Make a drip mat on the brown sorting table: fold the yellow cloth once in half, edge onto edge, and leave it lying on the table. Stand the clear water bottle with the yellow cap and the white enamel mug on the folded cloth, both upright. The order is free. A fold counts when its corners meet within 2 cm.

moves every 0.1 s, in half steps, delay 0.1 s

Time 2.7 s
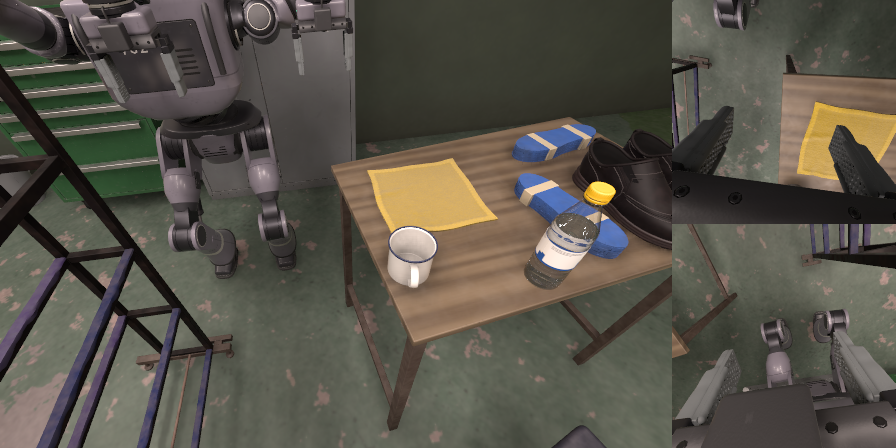C545 R413558394501600500401501487094e343516407 L491566437501600500599500513094e515522504

hold
L501500498
L507498494497496501500
L514496488494490504500e506514502
L524494480492484508500e511524500
L536492472490478509500e513532495
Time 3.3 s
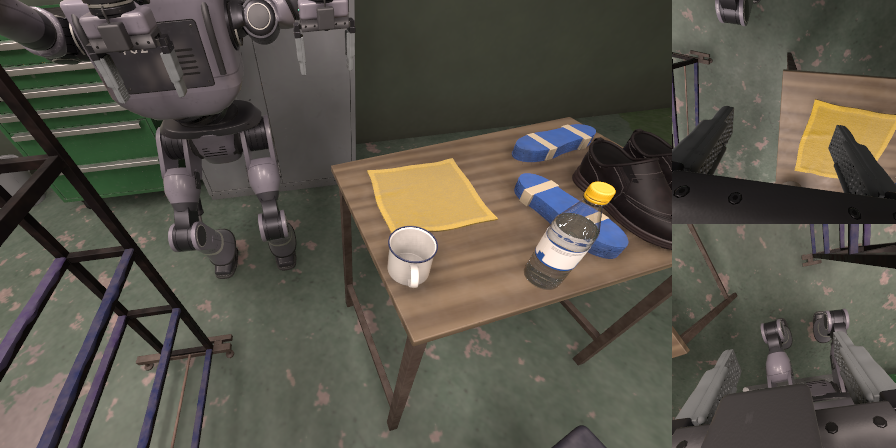C545 R413557394501600500401501487094e343516407 L492565436499600497599501517094e516523504

L545492467486472512500e515542496
L553492462486466513500e516546494
L561498459487462516500e516550487
L567504455489460519500e518556479
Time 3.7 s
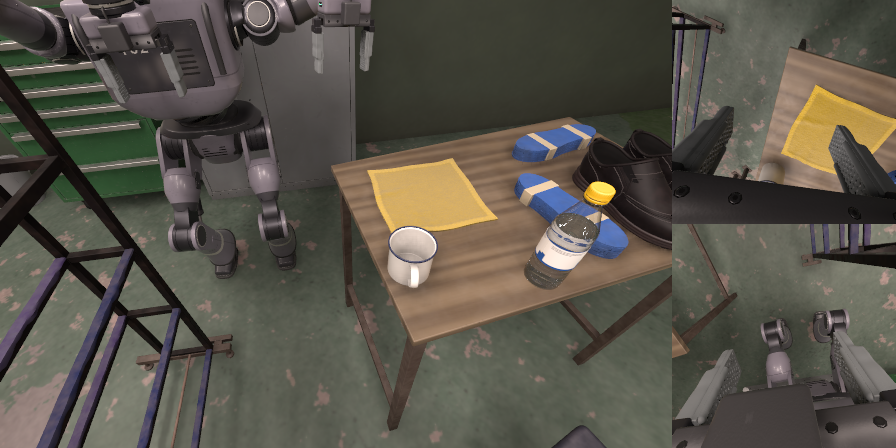C545 R413558394501600500401501487094e343516407 L502564429492599487592512536094e519531503

L571512452490458522500e516560472
L573522447494454524500e515562461
L568530444499454523500e511560448
L561540439503456523500e508556440
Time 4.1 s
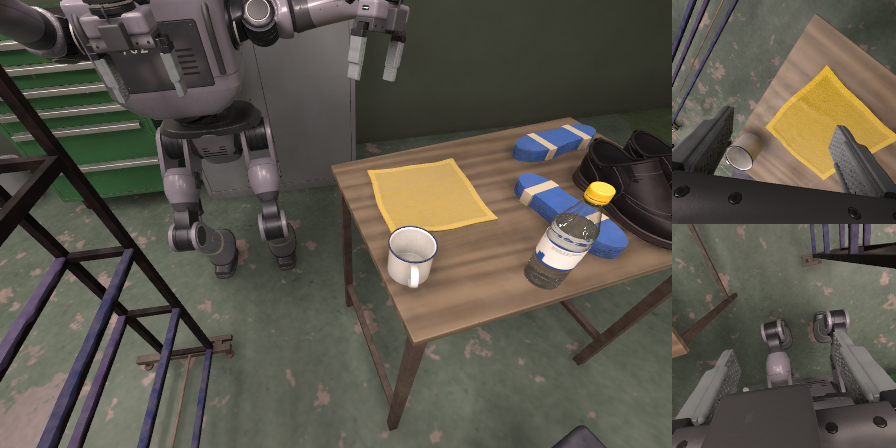C545 R413558394501600500401501487094e343516407 L520567416480595475568532566094e523548493

Re500496500 L554546436508456523500e502548429
L543550431513458521500e497536420
L531546428517460516500e490524417
L520542428519462511500e484516410
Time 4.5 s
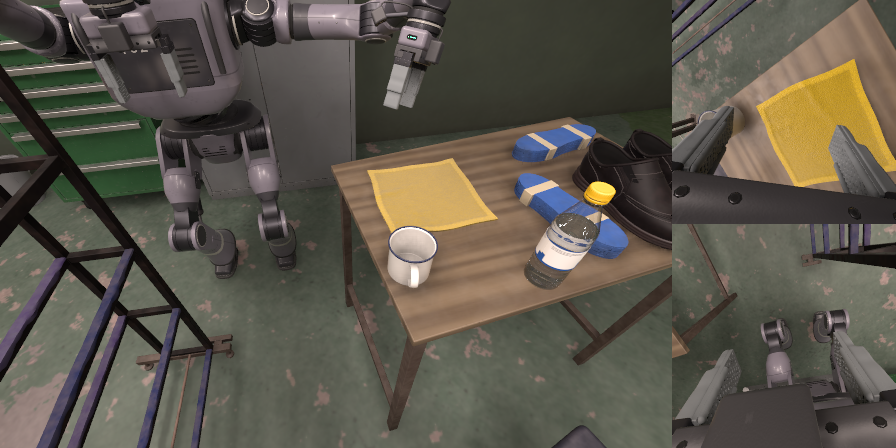C545 R413558394501600500401501487094e343516407 L531577402472592474537535586094e522556475

L510534432521466507500e479504412
L504526436523466503500e475494413
L499514441522468499500e470482417
L495502446523472492500e465472420
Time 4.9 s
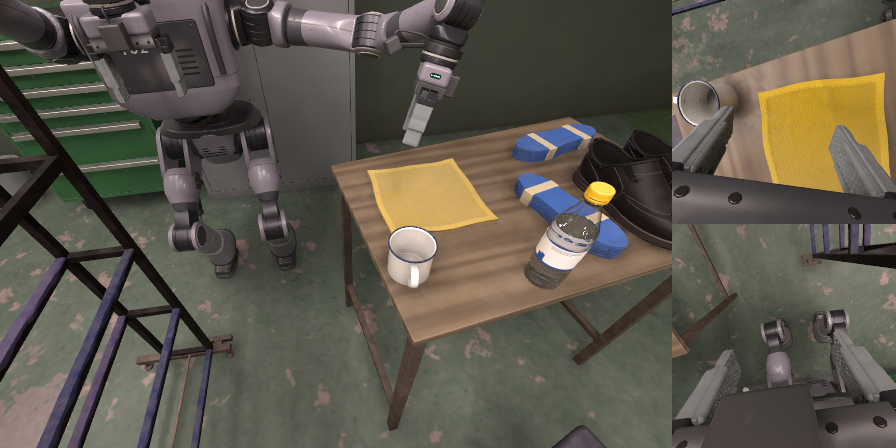C545 R413557394501600500401501487094e343516407 L533584388473595483511521597094e517555456

L493492451521474487500e462468427
Re501500498 L491482455518478484500e459462434
L490474458515482480500
L491468466512484477500
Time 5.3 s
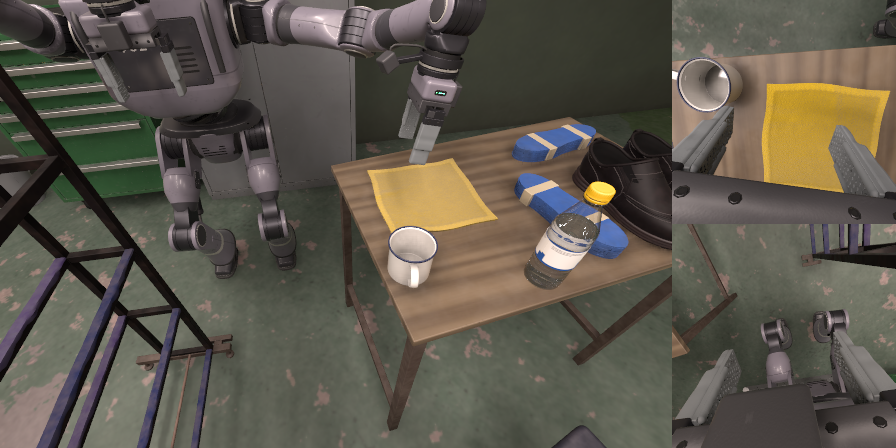C545 R413558394501600500401501487094e343516407 L531582377484599494494505600094e507547441

L491466470509488480500
L494470478505492483500
L494476484505494485500
L496480489503494488500
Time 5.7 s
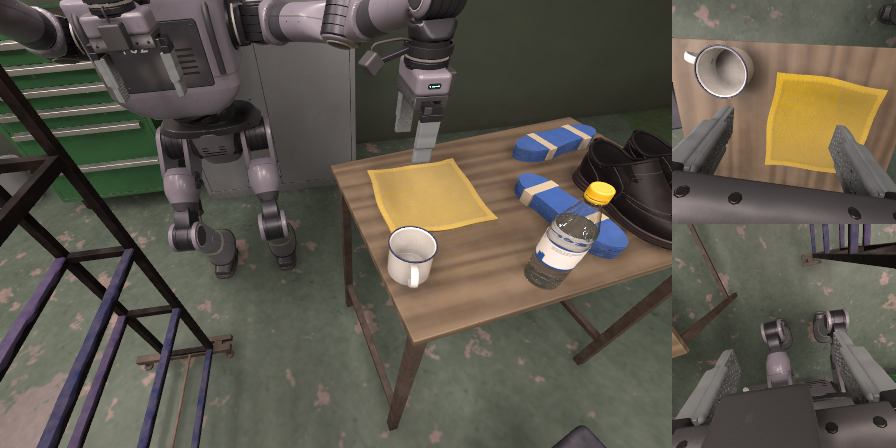C545 R413558394501600500401501487094e343516407 L529575371499600499486500599094e500541434

L499488493
L501496498501500498500
hold
hold
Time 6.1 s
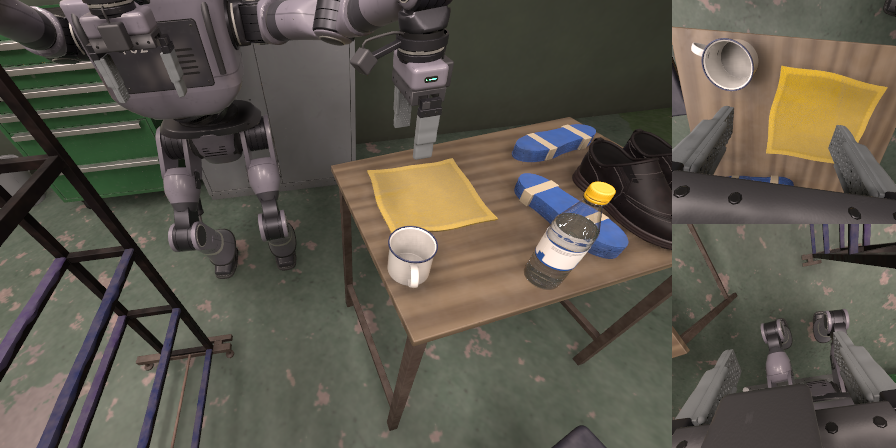C545 R413558394501600500401501487094e343516407 L529572370503600501484500599094e498539432

R500502500 L500502500
R500512500e500512500 L500512500e503510503
R500524500e500526500 L498524499e501524503
R500536500e500536500 L500536500e502536501
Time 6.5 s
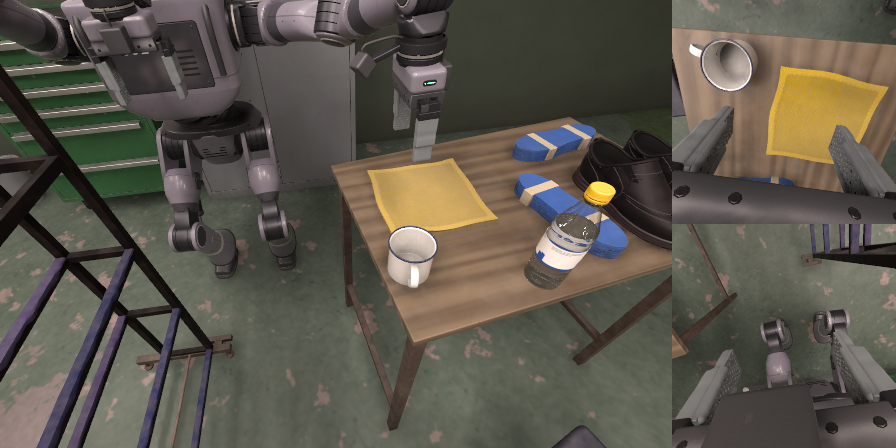C545 R413560394501600500401501487094e343517407 L529574370503600501484500599094e499540433

R500544500e498540499 L500546500e505544504
R500550500e499544497 L500550500e507546505
R500544500e500542500 L500544500e504542502
R500538500e502540501 L500538500e500540500
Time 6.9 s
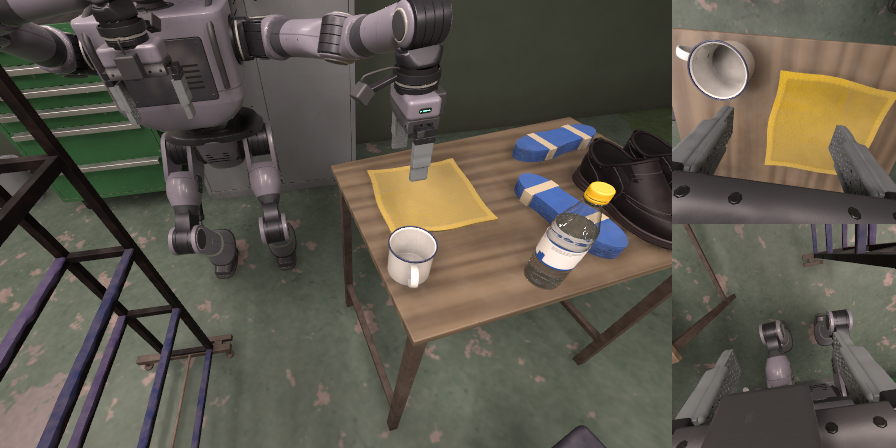C545 R413571394501600500401501487094e343528407 L529586370503600501484500599094e500552433

R500538500e500538500 L500538500e500540500
R500536500e500536500 L500536500e500536500
R500538500e500538500 L502536501e500536500
R500536500e502538501 L500534500e500536500
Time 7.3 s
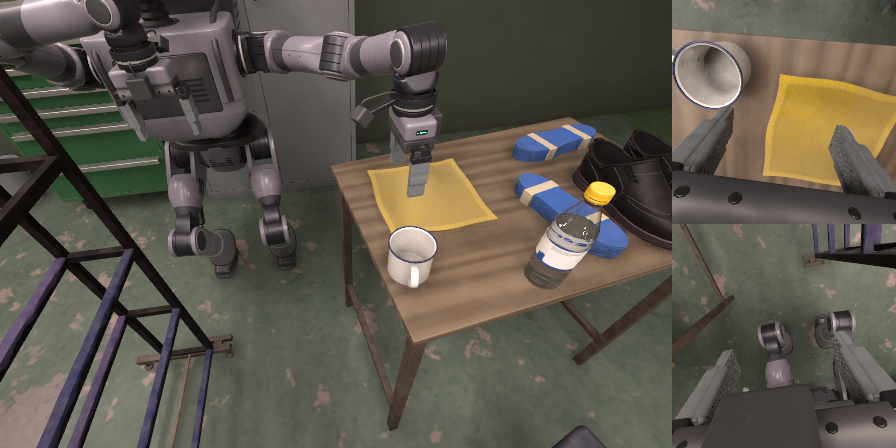C545 R413579394501600500401501487094e343537406 L529594370503600501484500599094e500560433

R500534500e501536503 L500536500e500536500
R500540500e500540500 L500540500e500542500
R500538500e500538500 L501538498e500540500
R500534500e500536500 L499536497e500534500
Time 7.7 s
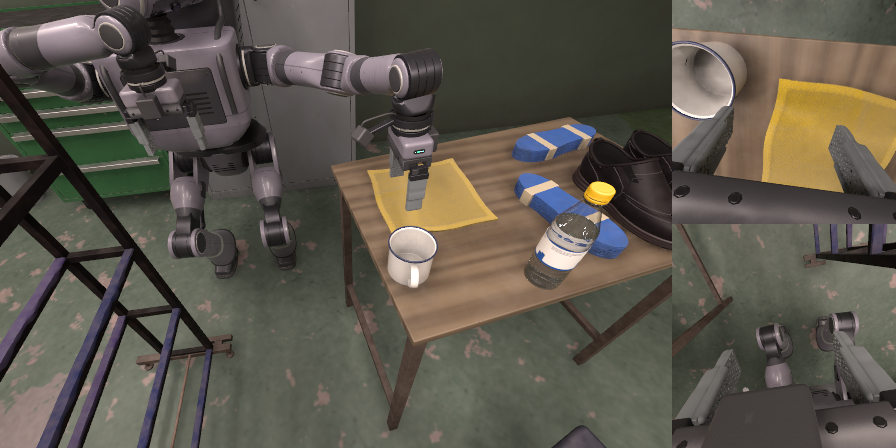C545 R413588394501600500401501487094e343545407 L529602370503600501484500599094e499569433

R500532500e499534502 L500534500e500534500
R500532500e501534503 L500530500e498532499
R500522500e502530505 L500522500e494526498
R500508500
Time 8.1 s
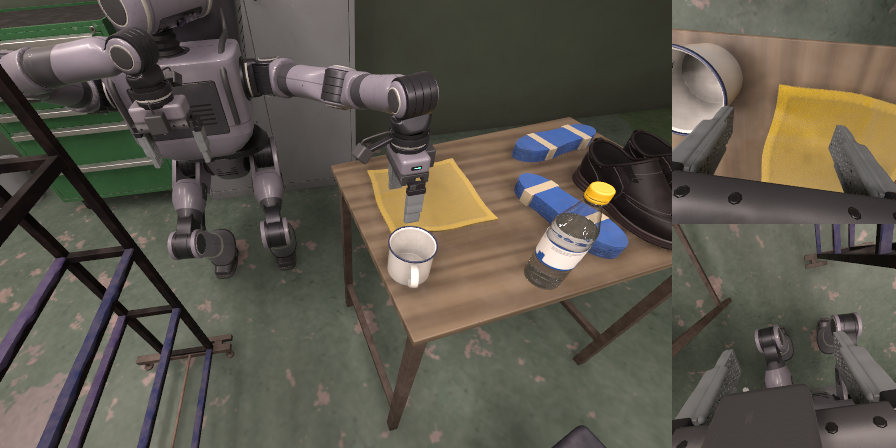C545 R413594394501600500401501487094e343552407 L529609370503600501484500599094e499576433

hold
hold
hold
hold
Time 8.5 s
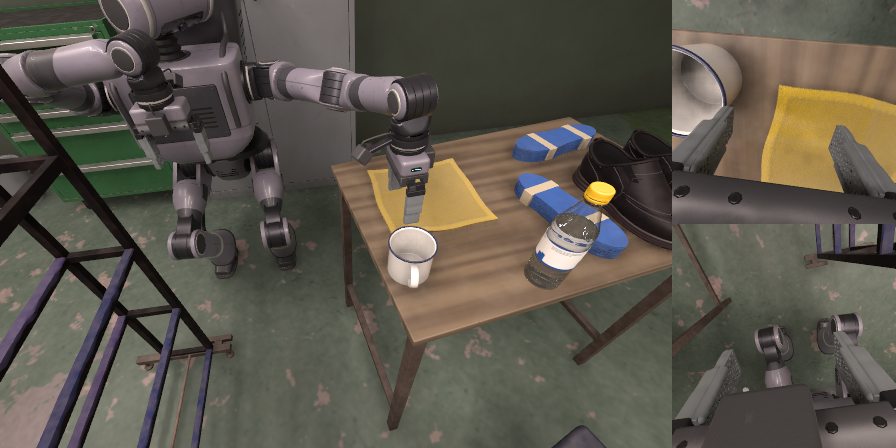C545 R413594394501600500401501487094e343553407 L529609370503600501484500599094e498576432

L500502500500500500460
L500502500500500500460
L500500500500500500460
hold
L500500500
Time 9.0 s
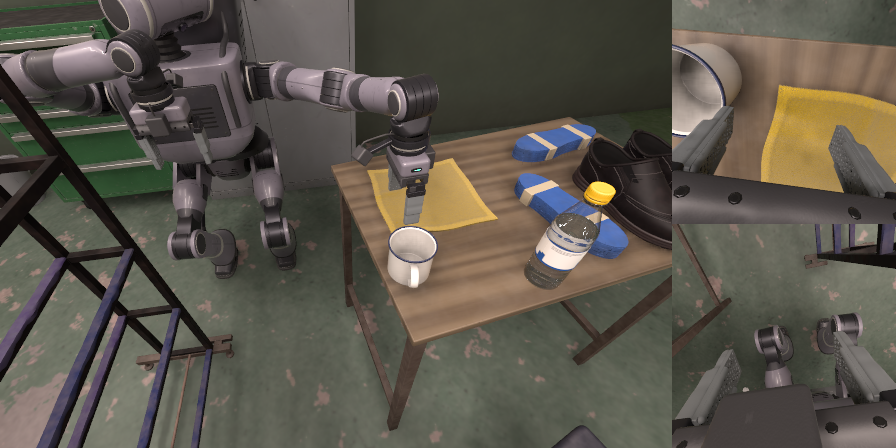C545 R413594394501600500401501487094e343553407 L529609370503600501484500599089e498576432

L500500500500500500460
L500500500500500500476
hold
L500504500
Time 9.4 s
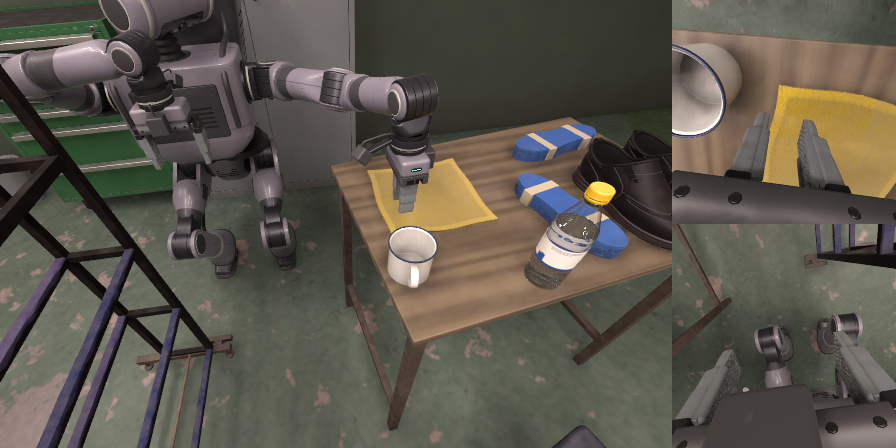C545 R413594394501600500401501487094e343553407 L529609370503600501484500599030e498576432

L499524502
L498546506499500502500
L498558506498500504500
L498560506498500506500
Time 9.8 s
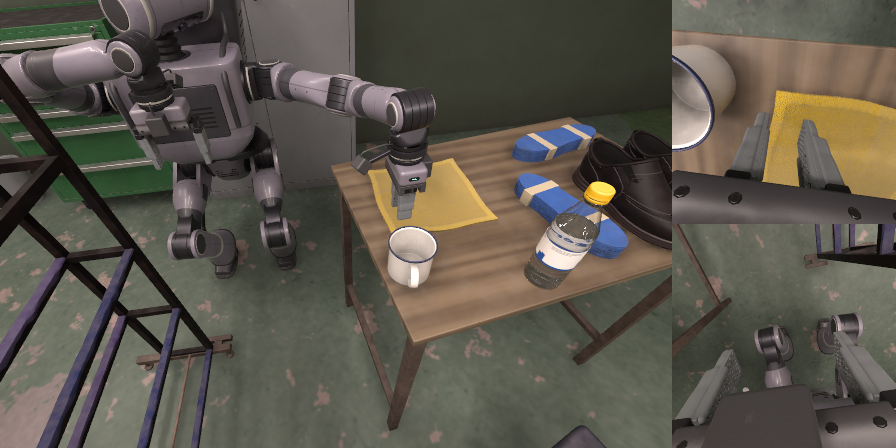C545 R413594394501600500401501487094e343553407 L528617371502600500484500599030e503582436

L498554504
L499544502
L499530502
L500522500
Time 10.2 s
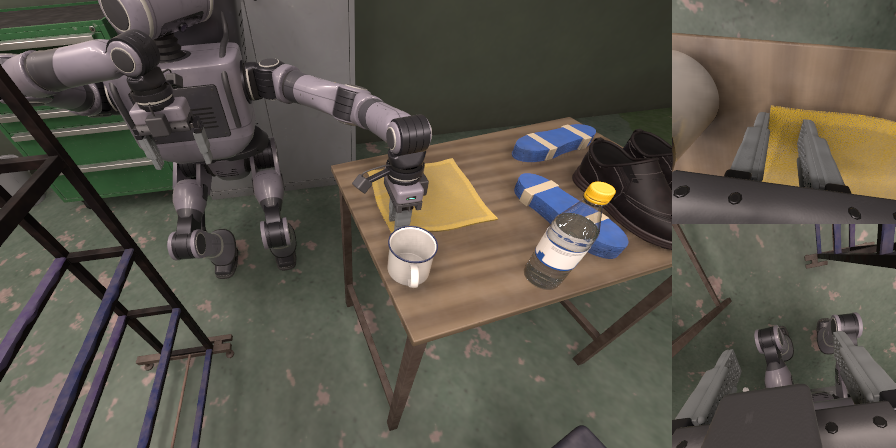C545 R413594394501600500401501487094e343553407 L528627372501600500484500599030e506588439

L500510500
hold
L500502500
hold
hold
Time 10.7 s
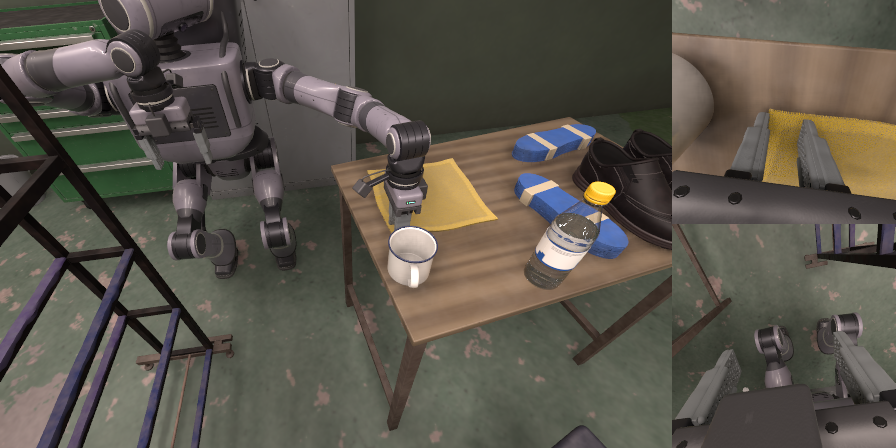C545 R413594394501600500401501487094e343553407 L528629372501600500484500599030e506589439

L500506500
L500512500
L500514500
L500500500
hold
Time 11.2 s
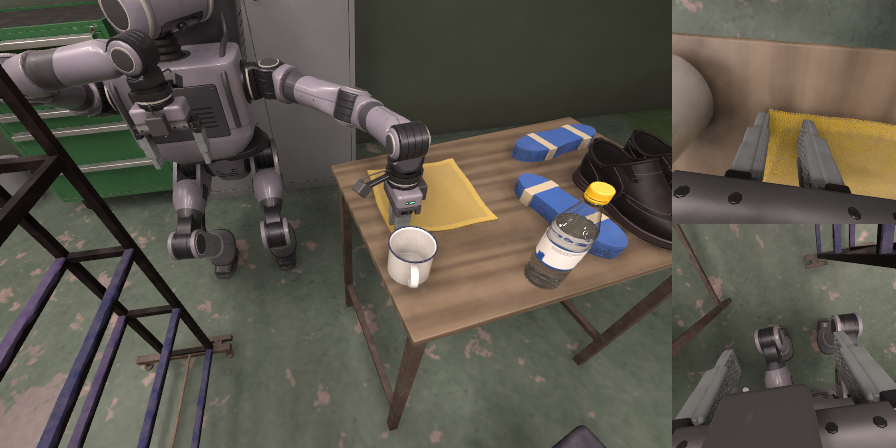C545 R413594394501600500401501487094e343553407 L528629372501600499484501599030e506589439

hold
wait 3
L500502500500500500490
L500502500500500500490
L500502500500500500490
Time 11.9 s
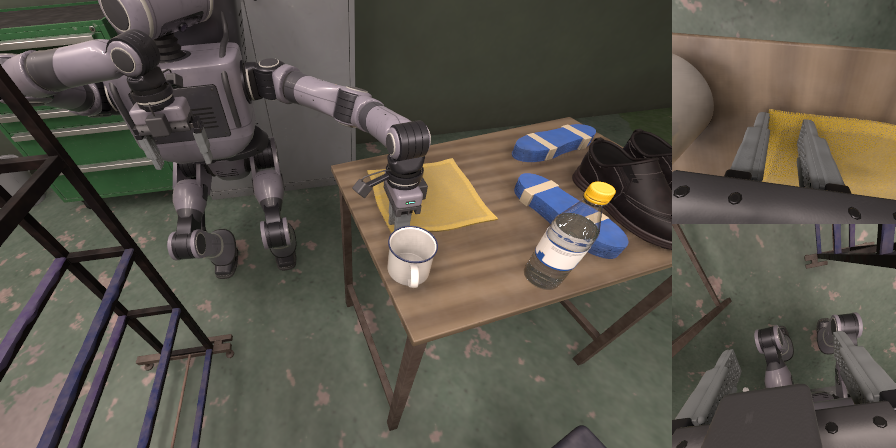C545 R413594394501600500401501487094e343553407 L528629372501600500484500599030e506589439

hold
L500502500500500500490
L500502500500500500490
L500502500499500502490
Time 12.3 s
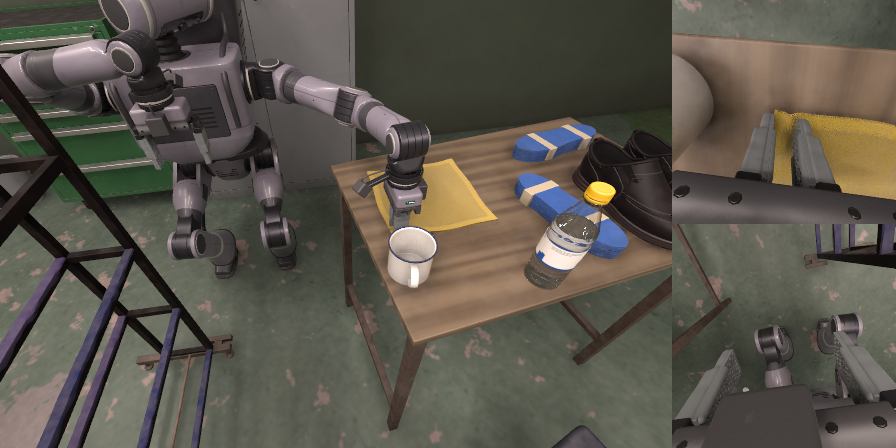C545 R413594394501600500401501487094e343553407 L528629372501600500484500599010e506589439

L501502498499500502495
L501502498500500500495
hold
hold
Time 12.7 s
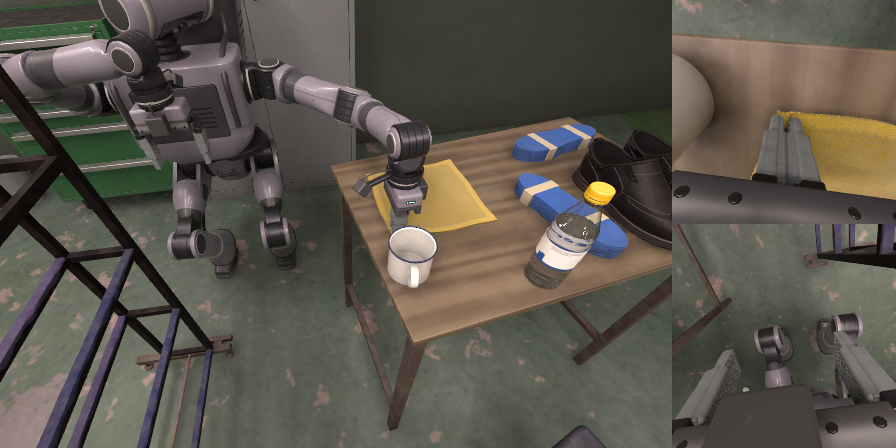C545 R413594394501600500401501487094e343553407 L528629372500600500484500599004e506589439

hold
L500502500500500500490
hold
L498488504494500499500
L498460510484500497500
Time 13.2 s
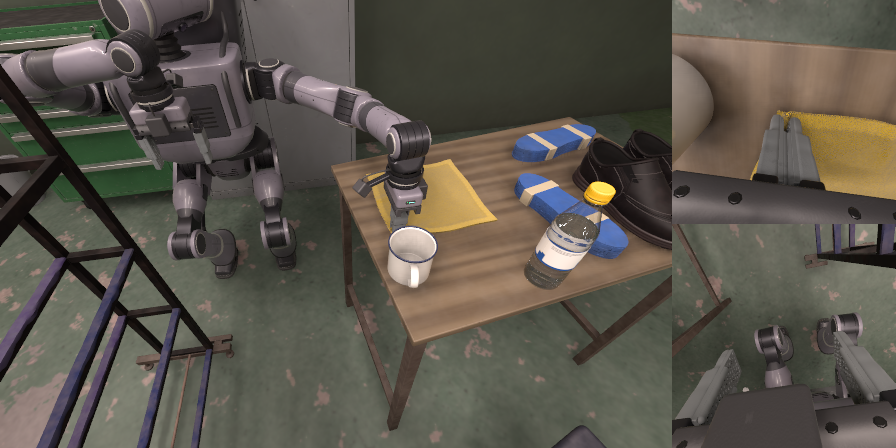C545 R413594394501600500401501487094e343553407 L528628372500600499484501599004e507589440

L497438523476500496500
L492432538471500496500
L491440551468500497500
L491450561467500496500
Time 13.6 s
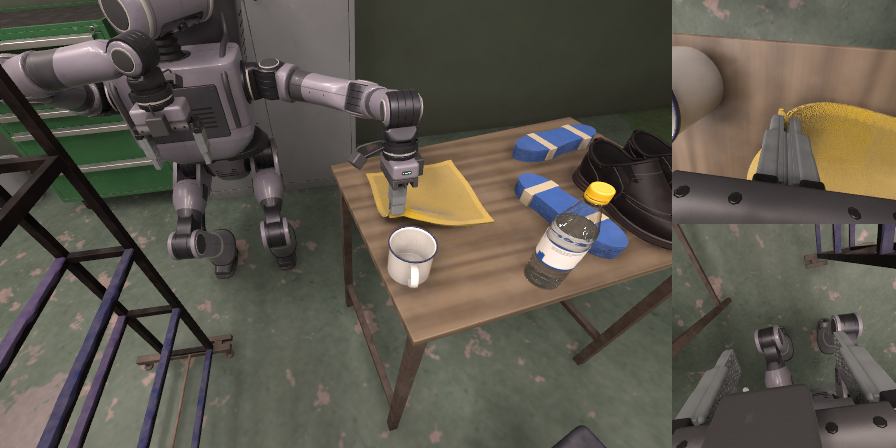C545 R413594394501600500401501487094e343553407 L527616378504598480485521597004e518590458

L489464571467500496500
L487480575468500497500
L487496575468500497500
L486508577468500497500
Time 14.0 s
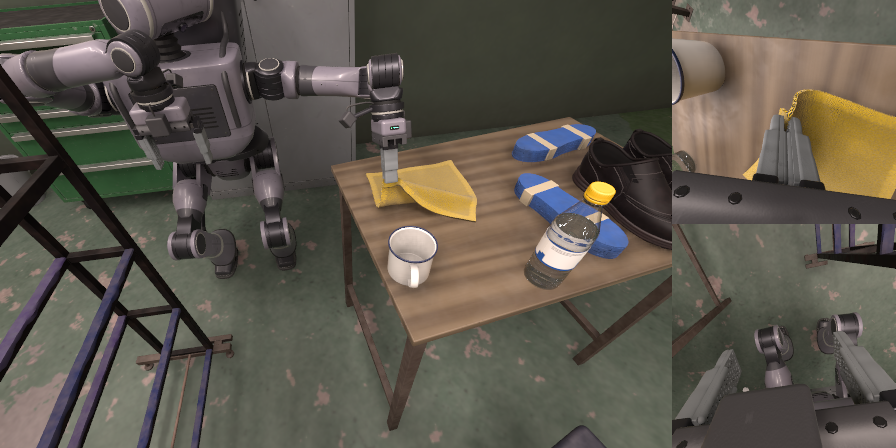C545 R413594394501600500401501487094e343553407 L525609392507591459486542590004e523589480

L485520574469500495500e475452653
L487526571471500496500e460462637
L489524565472502499500
L491520555477502499500
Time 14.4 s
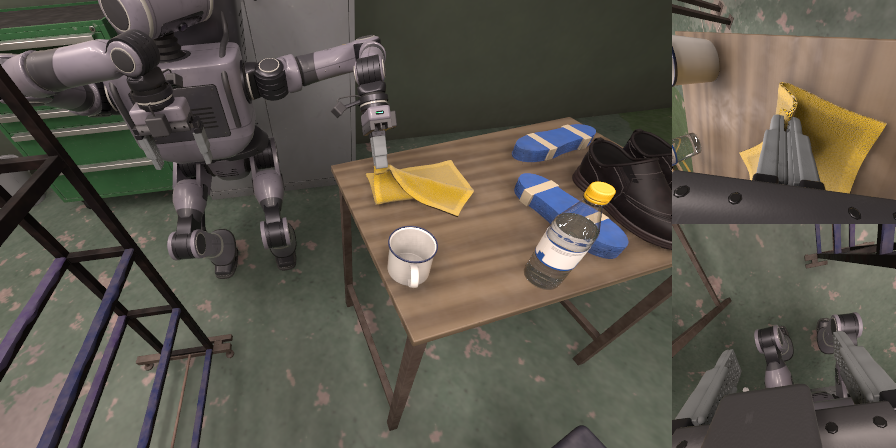C545 R413594394501600500401501487094e343553407 L521614410511577437488564576004e515578519

L493514536486500498500
hold
L501500503498500499500
hold
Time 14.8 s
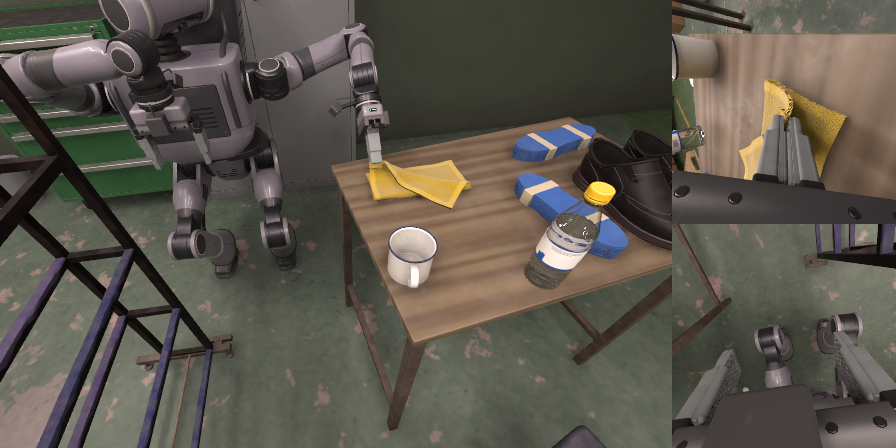C545 R413594394501600500401501487094e343553407 L520616416511571430489571570004e511576527

hold
hold
hold
L498502499
L495514502
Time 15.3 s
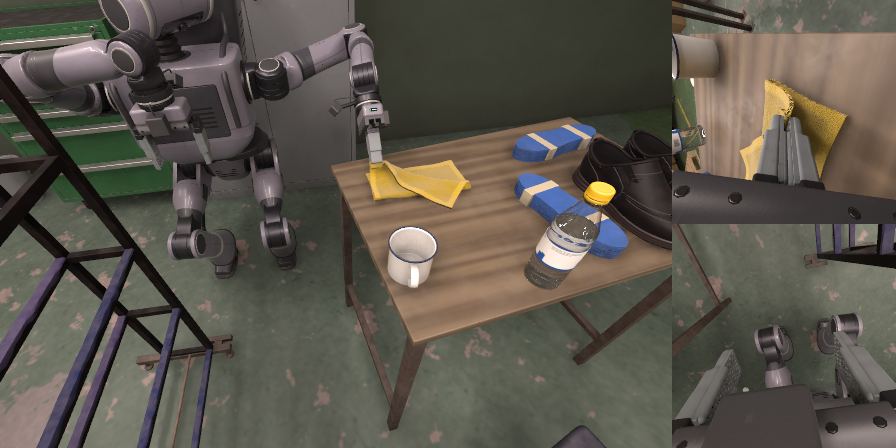C545 R413594394501600500401501487094e343553407 L520616416511570430489571570004e511576527

L493528506
L492532508
L492528508
L494516504
